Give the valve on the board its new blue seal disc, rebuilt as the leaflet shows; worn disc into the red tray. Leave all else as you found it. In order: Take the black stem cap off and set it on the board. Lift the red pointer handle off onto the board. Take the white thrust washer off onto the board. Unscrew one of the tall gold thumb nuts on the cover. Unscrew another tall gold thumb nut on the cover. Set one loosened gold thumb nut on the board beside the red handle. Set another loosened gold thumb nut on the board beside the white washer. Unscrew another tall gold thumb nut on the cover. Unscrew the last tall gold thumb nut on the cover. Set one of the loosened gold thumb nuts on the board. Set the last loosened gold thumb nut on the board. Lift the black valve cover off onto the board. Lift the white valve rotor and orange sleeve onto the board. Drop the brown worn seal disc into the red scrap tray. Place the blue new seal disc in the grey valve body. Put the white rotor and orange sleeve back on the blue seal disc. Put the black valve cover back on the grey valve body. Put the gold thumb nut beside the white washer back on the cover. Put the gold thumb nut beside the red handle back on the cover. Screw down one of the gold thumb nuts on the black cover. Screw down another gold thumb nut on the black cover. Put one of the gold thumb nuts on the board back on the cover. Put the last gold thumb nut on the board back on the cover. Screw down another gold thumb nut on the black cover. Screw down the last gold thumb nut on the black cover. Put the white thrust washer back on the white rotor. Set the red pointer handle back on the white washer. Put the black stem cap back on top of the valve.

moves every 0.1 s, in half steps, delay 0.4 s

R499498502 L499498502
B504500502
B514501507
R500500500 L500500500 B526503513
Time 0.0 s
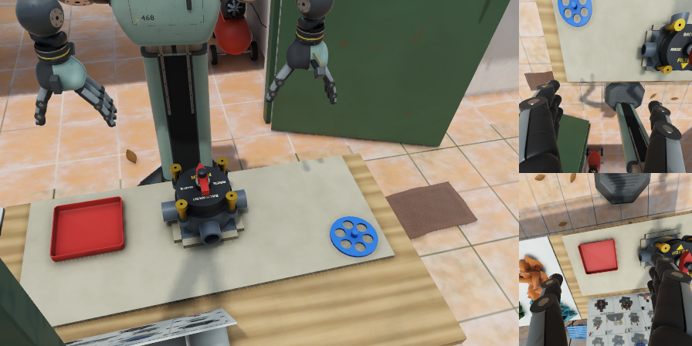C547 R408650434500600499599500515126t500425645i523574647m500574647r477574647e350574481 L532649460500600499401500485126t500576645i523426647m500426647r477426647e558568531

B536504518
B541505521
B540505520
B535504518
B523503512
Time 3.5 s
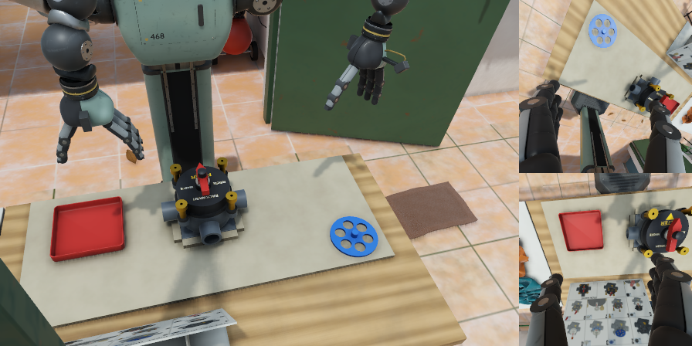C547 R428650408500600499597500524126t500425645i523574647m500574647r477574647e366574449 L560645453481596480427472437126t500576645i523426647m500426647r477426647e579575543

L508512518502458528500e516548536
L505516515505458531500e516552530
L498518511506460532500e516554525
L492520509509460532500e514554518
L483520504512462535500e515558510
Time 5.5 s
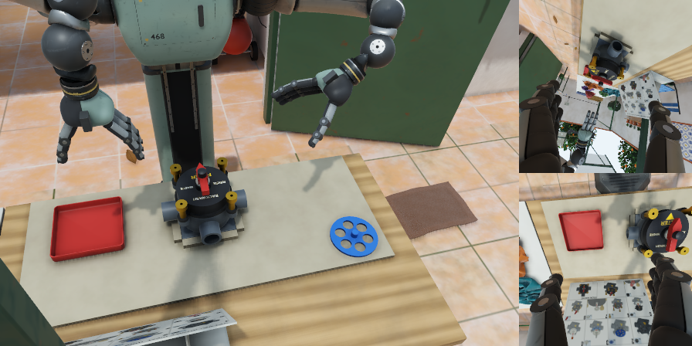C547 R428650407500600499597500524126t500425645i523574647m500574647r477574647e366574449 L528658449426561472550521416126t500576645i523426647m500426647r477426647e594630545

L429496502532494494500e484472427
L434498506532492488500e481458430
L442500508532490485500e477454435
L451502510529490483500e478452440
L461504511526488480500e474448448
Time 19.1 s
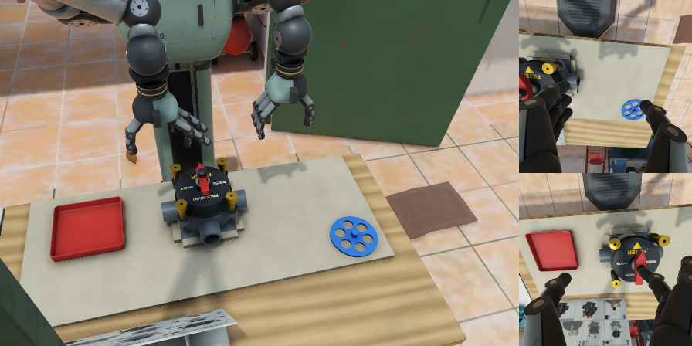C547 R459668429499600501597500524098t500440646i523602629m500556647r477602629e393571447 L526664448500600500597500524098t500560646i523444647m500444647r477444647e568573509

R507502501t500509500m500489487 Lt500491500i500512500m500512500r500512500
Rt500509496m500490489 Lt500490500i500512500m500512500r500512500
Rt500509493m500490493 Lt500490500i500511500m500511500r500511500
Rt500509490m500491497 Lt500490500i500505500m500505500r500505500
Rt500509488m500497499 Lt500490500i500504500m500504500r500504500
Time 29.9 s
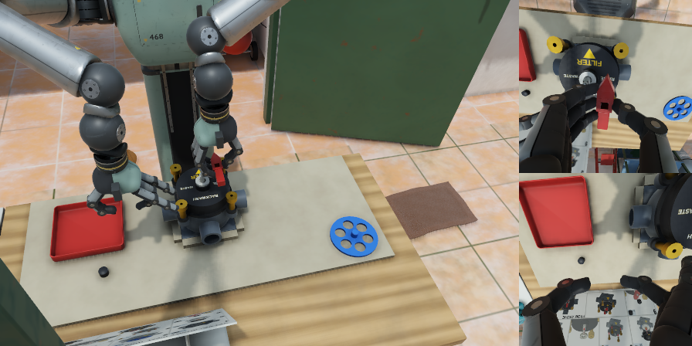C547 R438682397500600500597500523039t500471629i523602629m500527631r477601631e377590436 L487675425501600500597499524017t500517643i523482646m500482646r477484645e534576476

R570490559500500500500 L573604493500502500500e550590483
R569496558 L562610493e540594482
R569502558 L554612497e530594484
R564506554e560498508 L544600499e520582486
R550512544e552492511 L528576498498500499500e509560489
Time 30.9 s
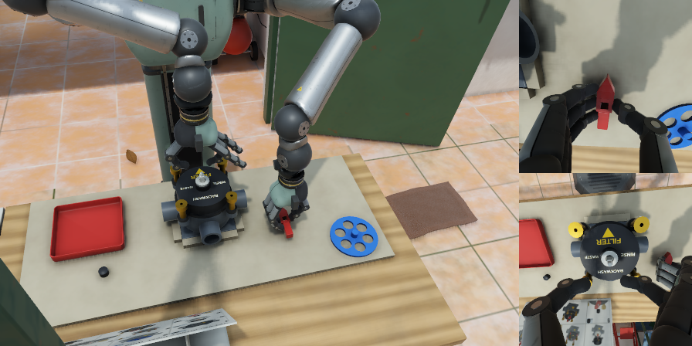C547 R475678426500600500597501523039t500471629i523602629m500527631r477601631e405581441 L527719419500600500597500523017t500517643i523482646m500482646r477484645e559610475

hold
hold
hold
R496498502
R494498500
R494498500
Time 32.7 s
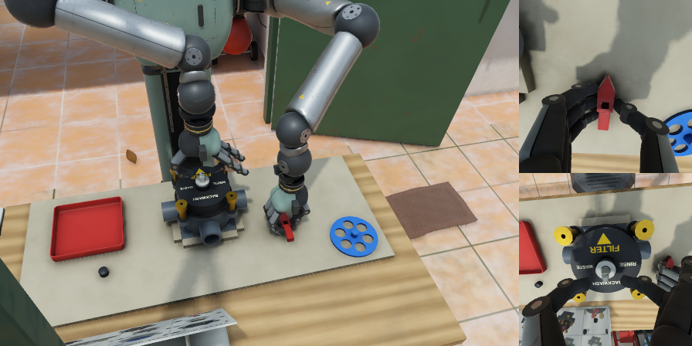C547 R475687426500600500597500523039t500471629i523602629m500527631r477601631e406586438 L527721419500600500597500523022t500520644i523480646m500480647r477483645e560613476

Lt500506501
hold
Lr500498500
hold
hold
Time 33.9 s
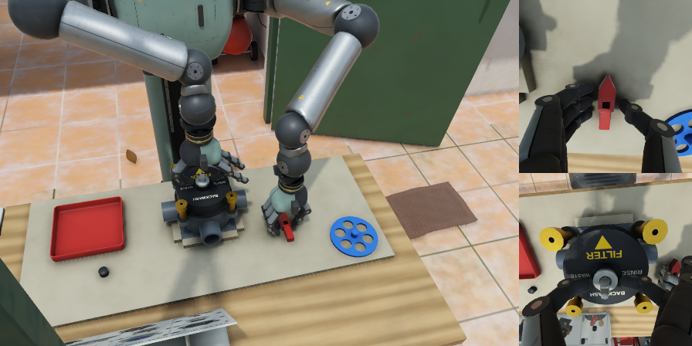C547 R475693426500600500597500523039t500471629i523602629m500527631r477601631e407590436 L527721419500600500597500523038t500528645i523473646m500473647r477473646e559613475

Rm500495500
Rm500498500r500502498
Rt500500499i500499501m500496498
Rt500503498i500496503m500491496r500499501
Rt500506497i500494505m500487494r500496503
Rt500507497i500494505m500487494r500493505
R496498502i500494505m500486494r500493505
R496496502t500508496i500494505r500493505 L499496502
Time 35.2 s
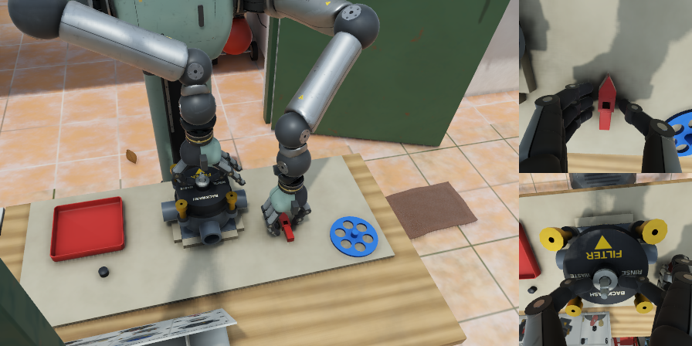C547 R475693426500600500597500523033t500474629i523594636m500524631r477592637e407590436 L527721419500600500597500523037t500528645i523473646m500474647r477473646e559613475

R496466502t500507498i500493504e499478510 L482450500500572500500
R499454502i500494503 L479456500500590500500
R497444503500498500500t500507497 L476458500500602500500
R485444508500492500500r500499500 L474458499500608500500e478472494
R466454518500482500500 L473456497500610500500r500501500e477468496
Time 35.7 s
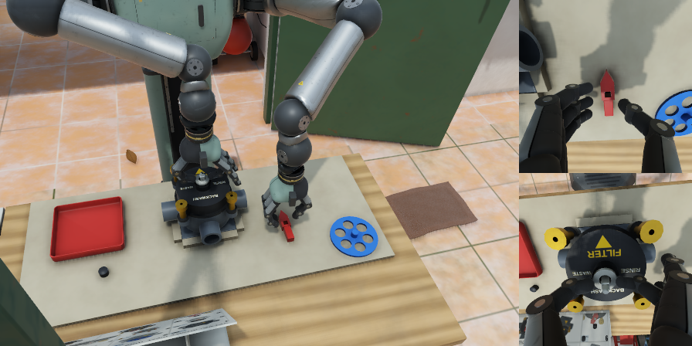C547 R475689426500600500597500523028t500476628i523583643m500521630r477581644e406587438 L525711419500600500600500497037t500528645i523473646m500474647r477473646e559604477

R435472531500468500500 L473458500500610500500e474466496
R408484541500454500500 L473458500500610500500e477474496
R390500550502442501500 L473460500500608500500e479476497
R384512556502438501500 L472458499500608500500
R394530551502442501500 L474460499500606500500e473472497
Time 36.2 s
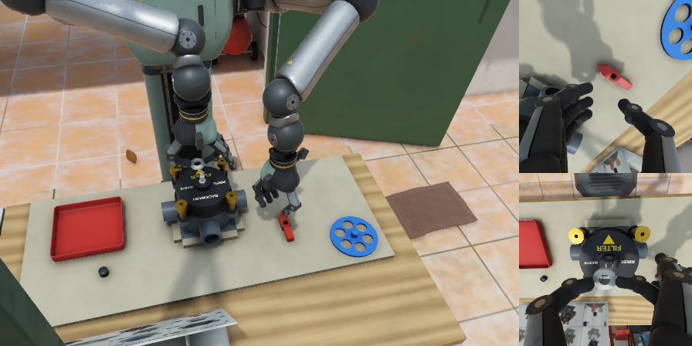C547 R470676429500600500594500533027t500476629i523578645m500521630r477578645e397578441 L519699418500600499554499416037t500528645i523473646m500474647r477473646e554594477

R408548544503448500500 L474460499500608500500e476478497
R438566531504462498500 L474464499502608501500
R464576519504478498500e480542480 L473466497500608500500
R484584510504490498500e500548473 L467474498500610500500e471484493
R495586503505496497500e508556470 L463482500502606501500
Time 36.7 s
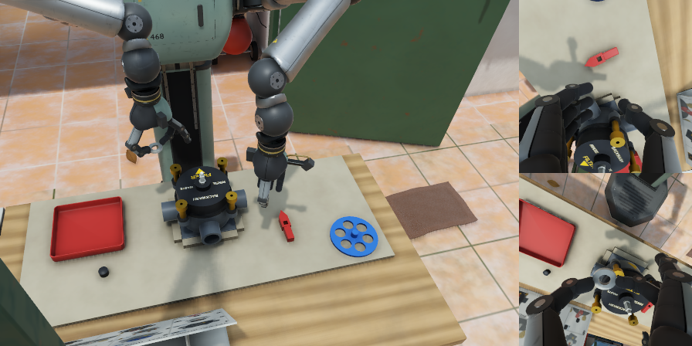C547 R444679440500600499568500573027t500476629i523578645m500521630r477578645e375577444 L513690418500600499465499406037t500528645i523473646m500474647r477474646e549587477

R500590503505500497500e512562468 L460490500502608501500
R502586501504500495500e512562471 L456494499500608500500e464494487
R500584503504500495500e507570474 L453500499500608500500e466502484
R499576502503500497500t500508496m500490497r500499500e496580478 L459506498500598500500e461496487
R502560501503500497500e495570485 L469516499499578502500e464496490
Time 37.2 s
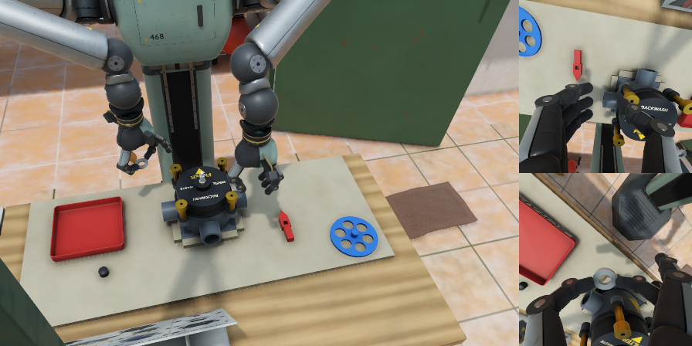C547 R434703445502600504552495585027t500476629i523578645m500521630r477578645e370593437 L503682417499600500401499490037t500528645i523473646m500474647r477474646e540579476

R502544501t500509496m500488496e494554492 L476526500500556503500e474506488
R500526503e494540495 L487530502500532500500e485516484
R500514503e494530498 L497530503500512500500e493520486
L500520503
Rm500486494 L500512503
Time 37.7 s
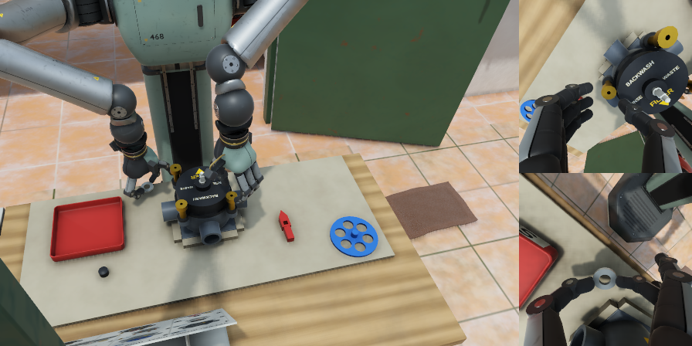C547 R434722445505600508552491585027t500476629i523578645m500521631r477577645e371608433 L493684416500600500425500566037t500528645i523473646m500474647r477474646e532579474

hold
hold
hold
hold
R502500501
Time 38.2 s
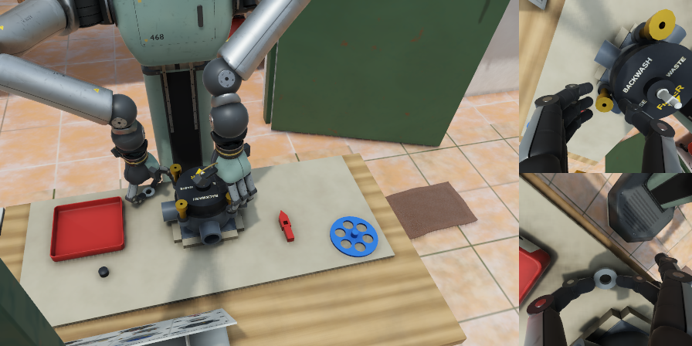C547 R434726445505600508552491585027t500477629i523578645m500521632r477577645e369614432 L491690416500600501435499576037t500528645i523473646m500474647r477474646e530582471

R503500503 L503498503
hold
R503498503 L503498503
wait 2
Rt500506497m500489495
Rt500502499m500496499
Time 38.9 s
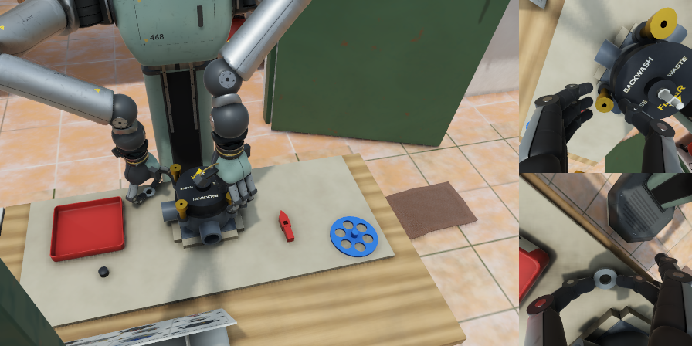C547 R434726445505600508552491585027t500477629i523578645m500521632r477577645e369614432 L491690416500600501435499576037t500528645i523473646m500474647r477474646e530582472

Rt500499500m500501500
hold
Rt500498500
Rt500498500m500502500
R500490503t500496500i500502499m500504500r500502499
R500478503t500495500i500509495m500506499r500509496
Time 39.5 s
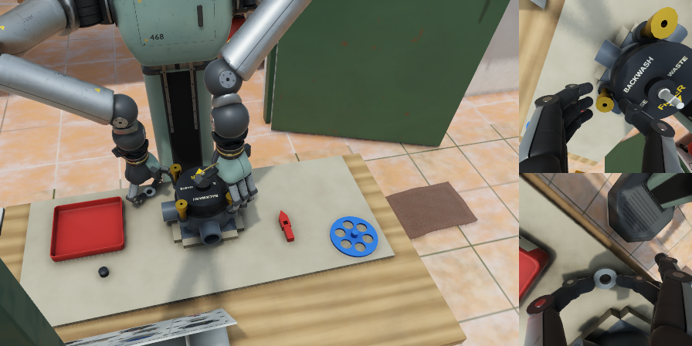C547 R435726445505600508552491585027t500476629i523578645m500522632r477577645e370614432 L492690416500600501435499576037t500528645i523473646m500474647r477474646e530582472

R500464503i500514492r500514493
R502454501i500514492r500517490
R500450503i500513491m500501499r500515490
R499450502i500511492r500511492
R500462500i500508493r500507494
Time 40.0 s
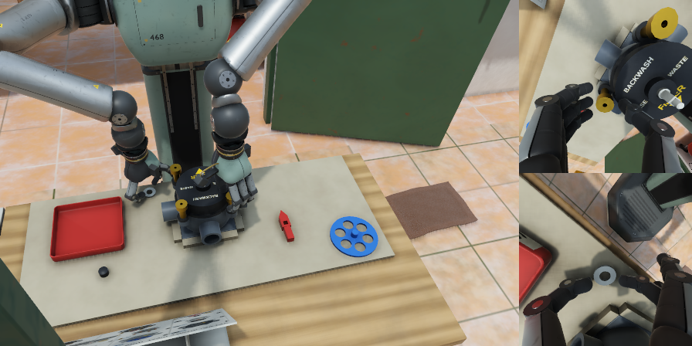C547 R434723445505600508552491585036t500473629i523583643m500526631r477582643e369613432 L492690416500600501435499576037t500528645i523473646m500474647r477474646e530582472

R502474501i500505496
R502486501
Ri500502499r500504496
Rr500504496
Rr500504496
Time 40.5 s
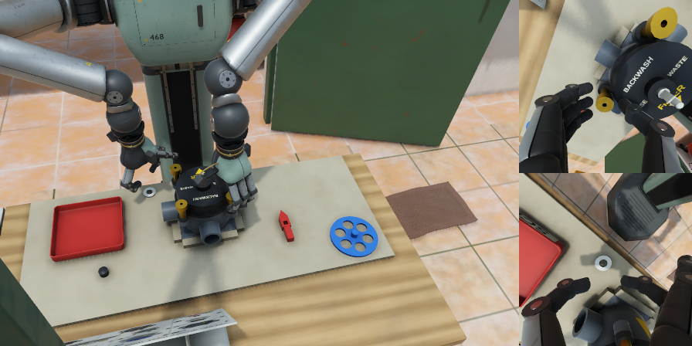C547 R434712445505600508552491585040t500471629i523600631m500528630r477601631e366606434 L491690416500600501435499576037t500528645i523473646m500474647r477474646e530582472

Rt500500501m500500501r500502498
Rt500495506i500497502m500505506r500499501
Rt500483514i500489508m500519514r500491506
Rt500469517i500480513m500535516r500487509
Rt500463512i500483510m500539510r500480511
Rt500473505i500490505r500483508
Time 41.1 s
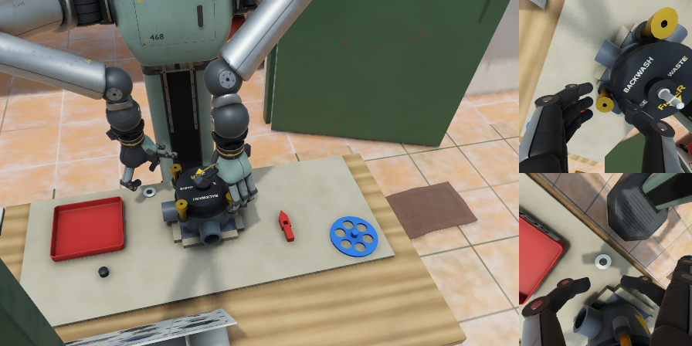C547 R434711445505600508552491585040t500470629i523601631m500528630r477598633e366605435 L491690416500600501435499576037t500528645i523473646m500474647r477474646e530582472

Rt500481498i500498500m500512499
Ri500502498
Ri500504497
Rt500500499i500499498m500499500r500498500 Lt500499500i500501500m500502500r500501500
Rt500505500i500496498m500495500r500495500 L502500504t500495500i500505500m500505500r500504500
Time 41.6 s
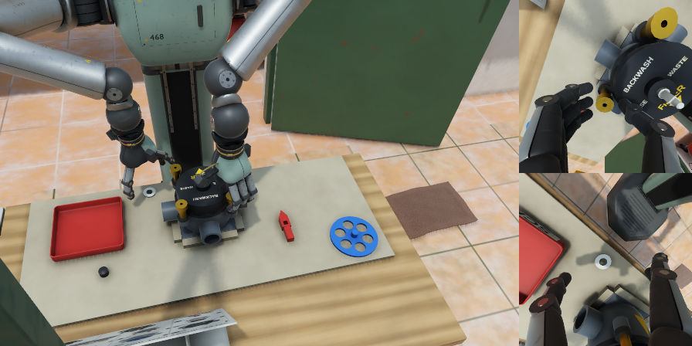C547 R435711445505600508552491585120t500433647i523576648m500571648r477579645e366605435 L491690416500600501435499576037t500528645i523473646m500474647r477474646e530582472

Rt500508500i500492498m500492500r500492500 L505500504m500505500
Rt500510500i500492498m500490500r500490500 Li500505500m500505500r500504500
Rt500510500i500492499m500490500r500490500 L503500503t500495500i500505500m500505500r500504500
Rt500508499i500491499m500490499r500489499 Li500505500r500504500
Rt500506499i500491499m500490499r500489499 L502498504500496500500t500500501i500499500m500501500r500499500
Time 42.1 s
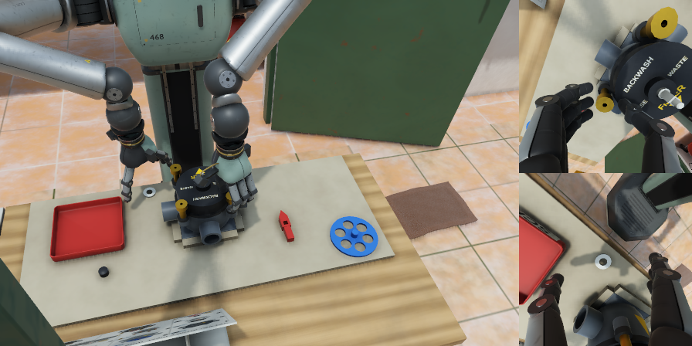C547 R434711445505600508552491585124t500429645i523569648m500570647r477570647e366605435 L492690416500600501435499576032t500526645i523475646m500477647r477476646e531582472

Rt500506500i500490500m500490500r500489500 L500498503500474500500t500493498i500502499m500504499r500502499
Rt500506500i500490500m500490500r500489500 L500500503500446500500t500484493i500507497m500509496r500507497
Rt500508500i500489500m500489500r500489500 L502500504500416500500t500477489i500511496m500513495r500511496
Rt500509500i500488500m500489500r500488500 L503498503498394499500t500481491
Rt500509500i500488500m500489500r500488500 L504498501498384499500t500482492i500506499m500516495r500506499
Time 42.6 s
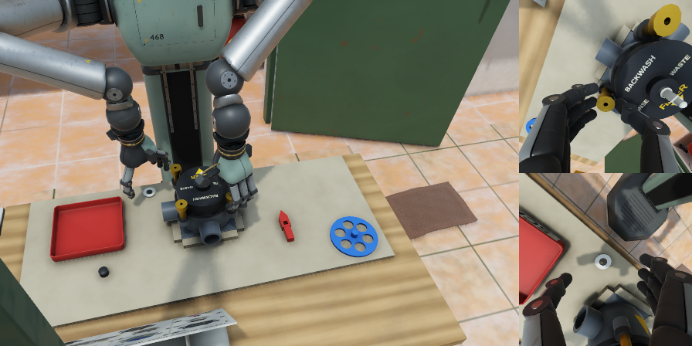C547 R434711445505600508552491585095t500441645i523555646m500554647r477553646e366605435 L492690416500600501432499573025t500522645i523480646m500480647r477480646e531582472

R502496504t500509500i500488500m500488500r500488500 L504498501498380499500t500483493
R502490504t500509500i500488500m500488500r500488500 L506498502500380500500t500485494i500501500r500501501
R503480503t500510500i500490500m500490500r500495500 L505498504500380500500t500486495i500499501m500515496r500499501
R502464501t500510500i500495500m500495500r500495500e498474509 L505498504500380500500t500488496i500498501m500514496r500498501e514526493
R500448503500502500500t500510500i500497500m500497500 L503498505500378500500t500490497i500497501m500511497r500497501
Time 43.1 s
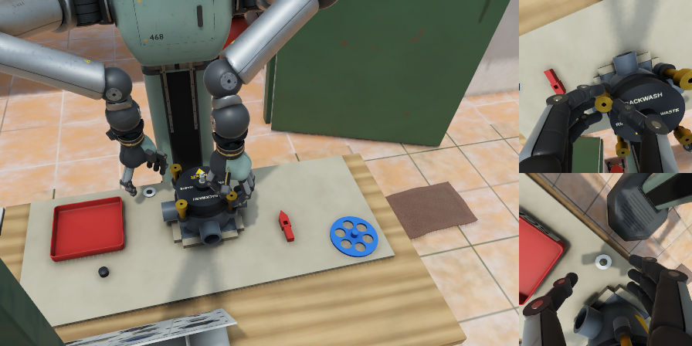C547 R434711445505600508552490585070t500451645i523538647m500538647r477537646e366605435 L492691416499600500400499494021t500518643i523491643m500479646r477490643e537590470

R499440502499508502500t500511500i500498500m500498500 L503498505498380499500t500492497i500497501m500510497r500497501
R496438499499520504500t500504499i500497499m500496499r500498500 L503500505498382499500t500493498i500496501m500509498r500496501e498508496
R491440495499542507500t500515496i500491498m500491498r500491498 L502500507500380500500t500494498e493494499
R487446491498564509500t500502500i500499500m500500499r500500501 L500498506500382500500t500495498i500497501r500497501e494500498
R483452485495584509500t500503500i500500501m500501500r500499500 L500500506500382500500e493500496
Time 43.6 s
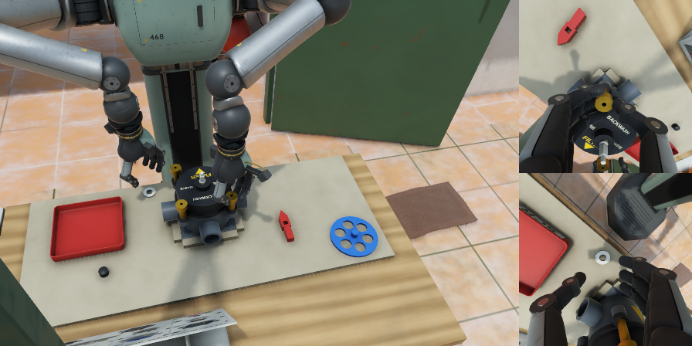C547 R434702445506600508553491584046t500464645i523528647m500528647r477527646e363598437 L492691416499600500463499407021t500519644i523490644m500480647r477489644e541597468

R483456483492598509500i500504501m500504501r500504501e492472515 L500500506500380500500t500493498e494502498
R490464484493604508500t500500501e505462515 L500500503500382500500t500492497i500501500m500509497r500501500e494500498
R503474481496604505500e516470509 L500500503500382500500t500491497e495506496
R529484483497604503500e536488492 L500500503500382500500t500490497m500510497e494500498
R556494488500604503500m500501500e561500476 L500500503500380500500e497504500
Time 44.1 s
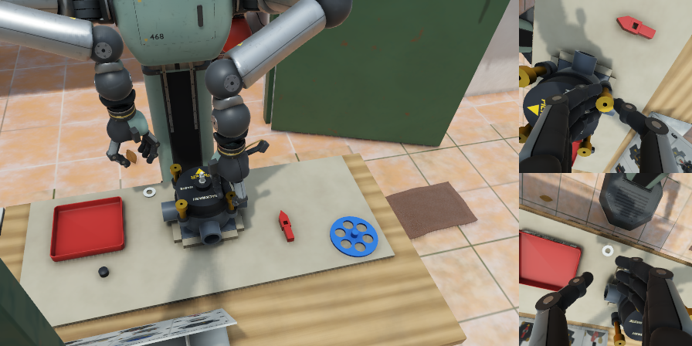C547 R431688442503600504586496551034t500472644i523524646m500524646r477524646e360592441 L492691416500600499558499419022t500520644i523486645m500480647r477485645e540596468

R588502494499602502500e592504469 L500500503500380500500e494500498
R606508500499594502500e606510468 L500500503500380500500t500491497e497502497
R594516505500572500500e595518474 L500498503498382499500t500492498m500509498e496502499
R568526507498550499500 L500500503498382499500t500493498e497506497
R536530505498528499500 L499500502498380499500i500499500m500508498r500499500e497504497
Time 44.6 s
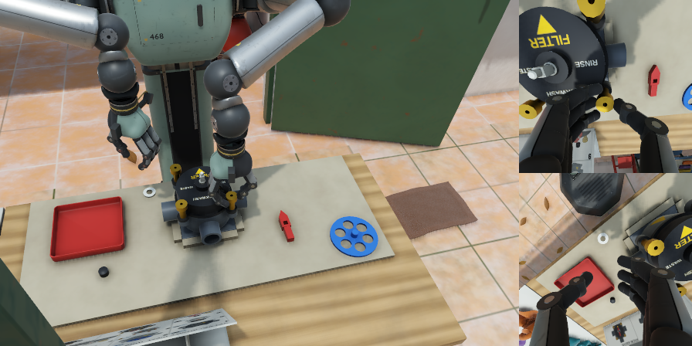C547 R438683437500600500586501449036t500472645i523526647m500526646r477526647e373586439 L492691416501600500596499528021t500520644i523487645m500481647r477486645e540596468

R514530502498510499500 L499500502500384500500t500495498
R502520501498502499500 L500500500500404500500t500495499e504518495
R499512502 L502500501500428500500t500496499i500499501e500506497
L500500503500460500500t500494498m500509497
L500500503500486500500
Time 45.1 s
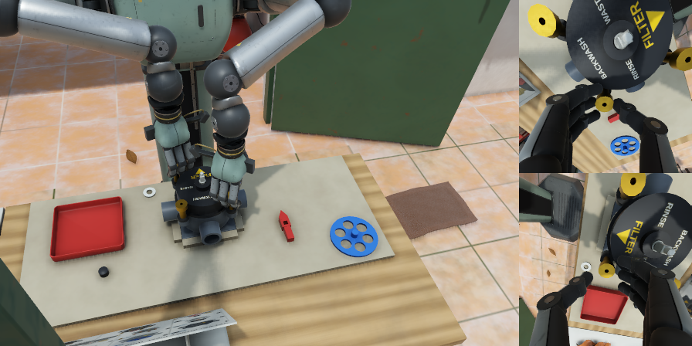C547 R457688437499600501551501414037t500472645i523526647m500527646r477526647e389590435 L492690416500600500528500596022t500519644i523487645m500480647r477486645e539596468

hold
hold
Rt500502500i500498500m500499500r500498500 Lt500496499m500507499
R499498502t500505500i500495500m500495500r500495500 Lt500499500m500502500
Rt500505500 Lt500501500m500499500
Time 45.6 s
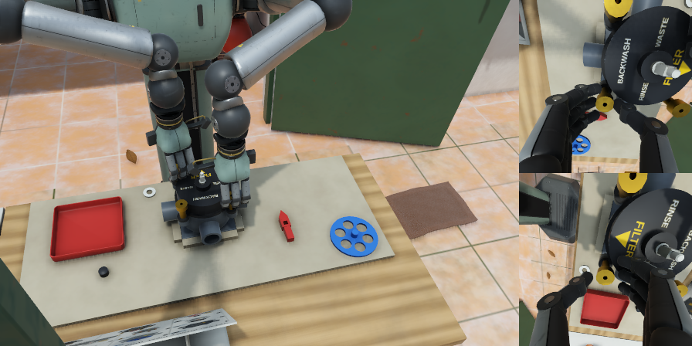C547 R457691437499600500550500414037t500472645i523526647m500527646r477526647e390592434 L492690416500600501473499596022t500520645i523485646m500480647r477485645e540598468

R499498502t500505500i500495500m500495500r500495500 Li500499500r500499500
Rt500505500i500495500m500495500r500495500 Lt500501500i500498500r500498500
R499498502500494500500t500502500i500499500m500499500r500499500 L502500501500504500500t500501500m500499500
R499498502500472500500t500508497i500496499m500497499r500496499 L500498503500528500500t500503500i500496500m500497500r500496500
R500498503500444500500t500516494i500493498m500493498r500493498 L499498502500556500500t500508500i500491501m500494500r500492501
R500498503501414498500t500520492i500490497m500490497r500490497e506488505 L499498502500586500500t500507500r500492501e485478502
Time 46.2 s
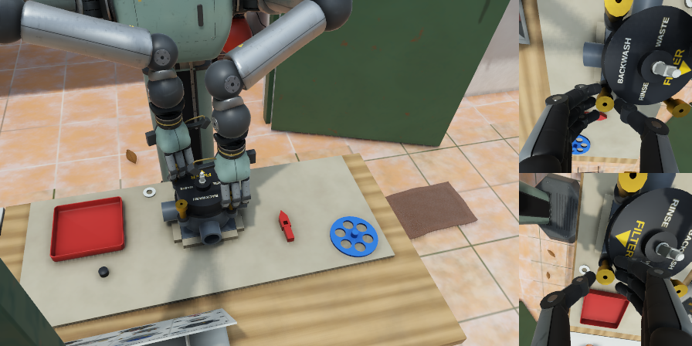C547 R457691437500600500551500414027t500477645i523521647m500521646r477521647e389592434 L492691416500600501473499596025t500521645i523485646m500479647r477485645e540598468

R500498500501392498500t500518493 L499498502500606500500t500504500i500493500m500497499r500493501
R503498500501382498500t500516494m500488497e508480509 L499496502499616502500
R503498500500380500500t500512496i500499500m500490498r500499500 L502498501499620502500i500498500e483470507
R504498501500380500500t500508497i500502501m500491498r500502501 L503500503500620500500
R503498503501382498500t500505498i500504501m500492498r500504501 L502498501500618500500
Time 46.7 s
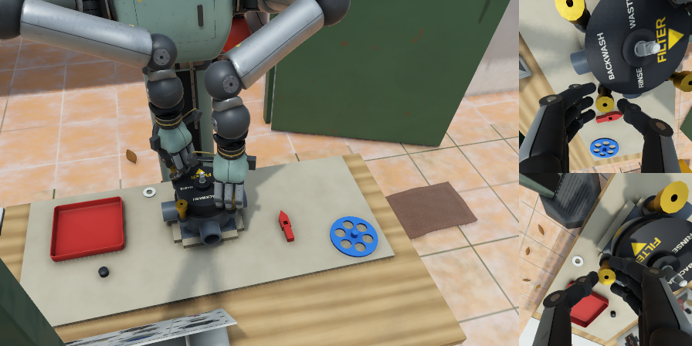C547 R456691437500600500591500458020t500483644i523511644m500521646r477511644e389589435 L492691416501600501532499595037t500528645i523476647m500473647r477476646e538593468

R503498503501380498500t500503499i500505502m500494499r500505502e511480509 L500498503502618501500e479474506
R502498504500378500500t500502500m500495499 L500498503500620500500
R502500504500380500500i500503501r500503501e514478512 L502498504500620500500
R500500503502382501500t500502499 L500498503500618500500
R500500503502382501500i500502500m500496499r500502500 L500498503500616500500e472474507
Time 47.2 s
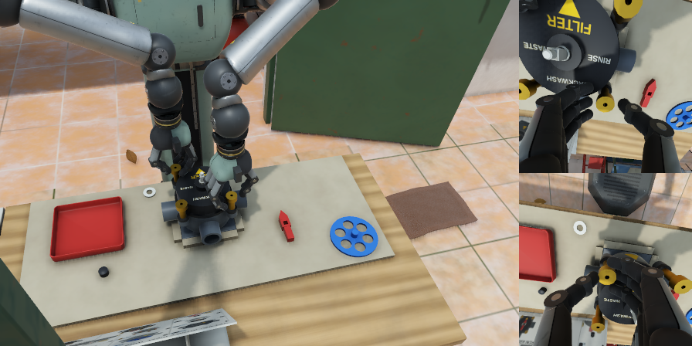C547 R457691437500600500584500554021t500482644i523512645m500521647r477512644e390585437 L492691416500600500597500523037t500528645i523474647m500473646r477474646e535587470

R497500503501382498500t500502499m500497499 L500498503500616500500
R497500503501382498500t500503499m500495499e509480514 L499496502502616501500
R497500503500384500500t500506498i500499500m500494498r500499500 L499498502502616501500e486492501
R497500503500388500500t500509497i500497499m500492498r500497499 L500498503499612502500e501502498
R499500502500386500500t500510497 L502498501499614502500e501504498
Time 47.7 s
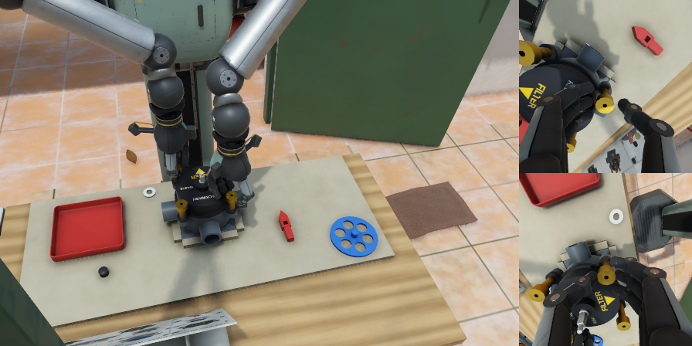C547 R457691437500600500489500599022t500480645i523516646m500521647r477516646e394579441 L492691416501600500564499423037t500528645i523474647m500473646r477474646e529579472

R497500503503384500500m500493498 L500498503500614500500e496502499
R497500503503386500500t500508498 L497498503500612500500e497502497
R496500502500388500500t500507498 L497498503500614500500e497502497
R496500502500386500500m500493498e504498501 L499498502500616500500e498504496
R496500502500386500500t500507498i500501501m500494498r500501501 L499498502500612500500e498506496
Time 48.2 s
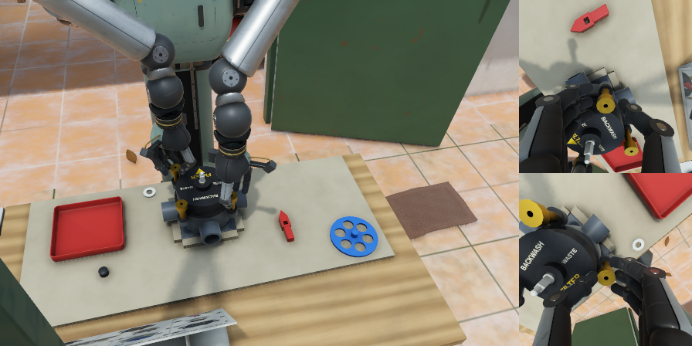C547 R457691437500600500403500526022t500481645i523514645m500520647r477514645e397572446 L493691416500600500453500412037t500528645i523474647m500473646r477474646e526576474

R496500502501386498500t500506498e498506496 L497500500500612500500e498506496
R496500502501386498500 L499498502500614500500e498506496
R494500500500386500500t500505498m500495498e507496504 L499498502500614500500e494502498
R494500500500394500500t500504499i500501500m500495499r500501500 L499498502500606500500e491500498
R496500499502416501500m500496499 L499498502500584500500e502508494
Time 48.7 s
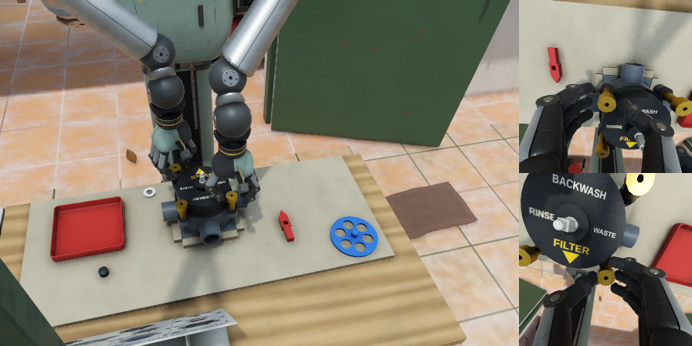C547 R458691437500600500423500436022t500480645i523514645m500520647r477514645e399570448 L492691416500600500401500488037t500528645i523474647m500473646r477474646e526576474

R496500499500442500500t500505499m500495499 L499498502500558500500e512514492
R497500500500472500500 L499500502502528501500
Rt500506498i500499500r500499500
L499498502500500500500
hold
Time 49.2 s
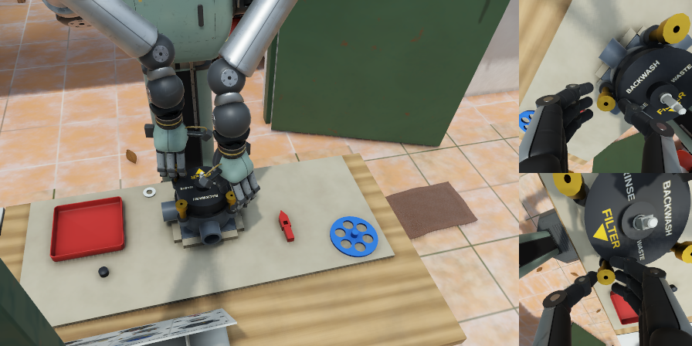C547 R457691437500600500509500400022t500480645i523516646m500520647r477516646e402567450 L492690416500600500433500574037t500528645i523474647m500473646r477474646e526577473

Rt500505499
Rt500504499i500501500r500501500
Rm500495499
Rt500503499m500496499 L496500502
Rm500495499
L499498502
Rt500505499
Rt500504499m500496499 Lt500498500i500502500m500501500r500501500
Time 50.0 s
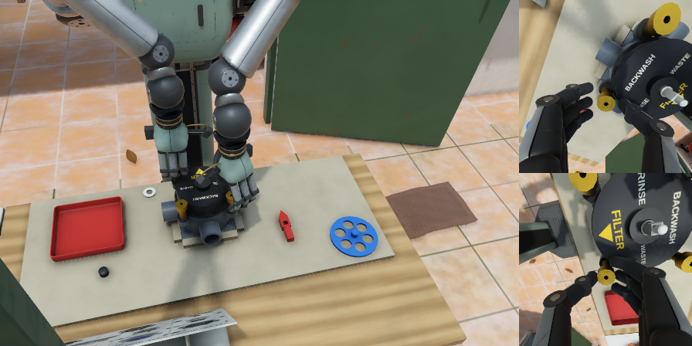C547 R457691438500600501512501401022t500480645i523516646m500520647r477515646e402567450 L492691416500600501435499576037t500528645i523474647m500473646r477474646e526577473

Rt500502500m500498500 Lt500495500i500505500m500504500r500504500
Rt500499500m500501500 Lt500495500i500505500m500508500
Ri500501500r500501500 Lt500495500i500505500m500504500r500504500
Rt500499500i500502500m500501500r500502500 Lt500495500i500505500m500504500r500504500
Rt500499500m500501500 Lt500496500i500504500m500504500r500504500
R500498500498502499500t500497500i500503500m500503500r500503500 L500496503500496500500t500498499i500501500m500501500r500500501
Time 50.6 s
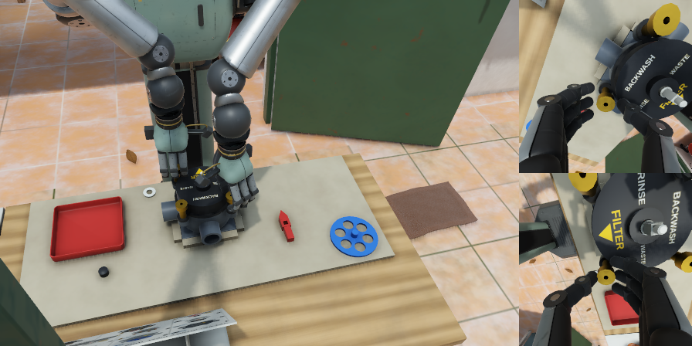C547 R457691437500600501512501401023t500480645i523516646m500521647r477516646e402567450 L492691416500600501435499576030t500525645i523477647m500476646r477477646e526577473

R500498500498524499500t500493499i500507500m500506499r500508500 L500496503500474500500t500491497i500503499m500504499r500503499
R500498503500552500500t500492499i500508500r500508500 L499498502498448499500t500483493i500507497m500508497r500506497e519524490
R500500503499584502500t500495500m500503500r500507501e478536470 L500500500498418499500t500483493i500508497m500509497r500507497
R502500501499606502500t500498500 L502500501500396500500t500483493i500507498m500511497r500507498e532540488
R502500501500616500500 L503498500500384500500t500485494
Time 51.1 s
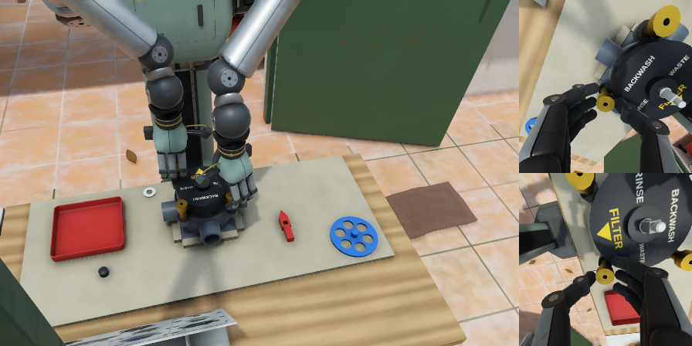C547 R457691437500600500505500400030t500476645i523519646m500524647r477520646e401567450 L492690416499600501429499571024t500521645i523482647m500480647r477480647e527578473

R502498501499620502500t500501500i500501501 L504498501500378500500t500486495r500502500
R502498504499618502500 L504498501500380497500t500489496i500500501m500510497
R502498504497620500500e489522485 L505500504501380498500t500491497i500498501m500509498r500498501
R500498503497616500500 L505500504500384500500t500493498i500497501m500508498r500497501
R500498503499614502500 L505500504498384499500t500496499i500496501m500506499r500496502e510520495
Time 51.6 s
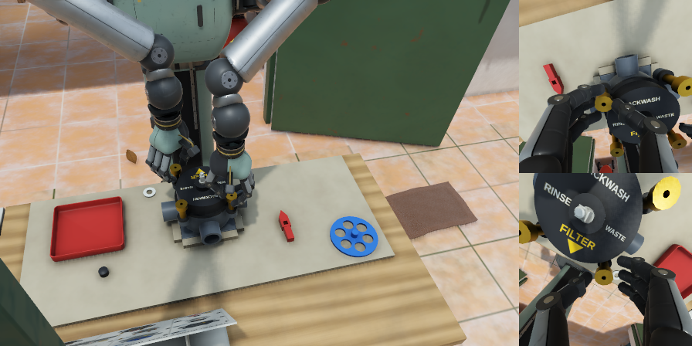C547 R457691437500600501421500439038t500471645i523526646m500527647r477526647e395575443 L491690416499600500401499484021t500517644i523490644m500479647r477489644e535587471

R502498504499616502500 L503500505500384497500t500497499r500496502
R502500504499618502500e493522486 L500500506500382500500i500497501m500505499r500497501
R500500503500620500500 L502502504500378500500
R502498501498618499500 L502500504500382500500t500496499e501518493
R499498502499618502500 L499500504500384500500m500505498e491496498
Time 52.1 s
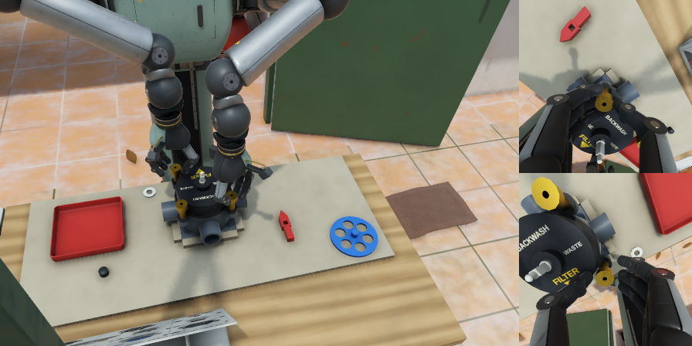C547 R457691437500600500409500542037t500472645i523526647m500527647r477526647e392581439 L492690416500600499468499405022t500519645i523487645m500479647r477485645e539593469

R499498504499618502500 L499500504500382500500t500495498e491498498
R500498503499618502500e499518492 L499500504500380500500e491498498
R502500501499618502500e501508496 L499500504500382500500t500494498m500505499
R502500501499620502500 L499500504500382500500t500492498i500501500m500506499r500501500e495504496
R500498503499618502500 L499500504500382500500t500491497i500502499m500507498r500502499e493500496
